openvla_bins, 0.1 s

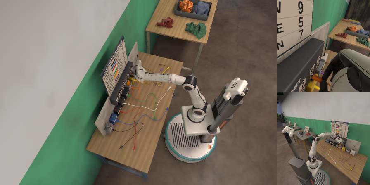R -43 -170 1924, -33 36 87, 29 -84 46, 0, tips 24 56 154, 26 76 156, 9 62 99, -14 57 89, -30 57 80. Base. Camera 1819, -5 -50 -87

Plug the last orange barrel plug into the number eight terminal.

126 127 127 128 128 128 0 128 126 129 127 130 130 128 128 127 128 128 127 128 128 127 128 128 128
